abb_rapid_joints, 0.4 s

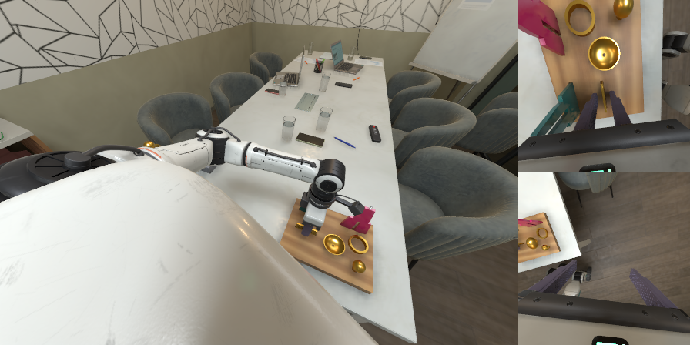R joints 113 58 -94 92 -77 105 -145, 465 -345 342, 0 0 -100, 0 -100 0, 128. L joints 56 36 -75 103 63 -90 -3, 420 147 45, 0 0 -100, -92 -40 1, 29. Torso joints 378. Base. Head 48 47. Camera 123 60 597, 46 51 -73, 75 -67 0
T_ROB_R: MoveAbsJ [112.9,58.2,-94.4,91.9,-77.2,104.7,-145.0], vmax, fine, tool0;
T_ROB_R: g_MoveTo 128.0;
T_ROB_L: MoveAbsJ [56.3,36.2,-74.8,103.3,63.0,-90.3,-3.3], vmax, fine, tool0;
T_ROB_L: g_MoveTo 29.1;
Set_torso [377.7];
Set_base [0.0,0.0,0.0];
Set_head [48.3,46.8];

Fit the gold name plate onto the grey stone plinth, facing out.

T_ROB_L: g_MoveTo 4.2;
